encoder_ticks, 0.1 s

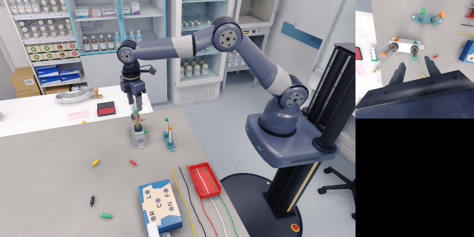R joints 10 57 39 0 84 140, 671 -106 205, 0 0 -100, -51 86 0, 53. Torso joints 573. Base. Camera 648 677 730, -16 -77 -61, -98 19 1
2160,2693,2493,2046,3005,3639,53,573,0,0,2048

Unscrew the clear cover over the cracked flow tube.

2161,2706,2534,2046,2950,3638,53,573,0,0,2048
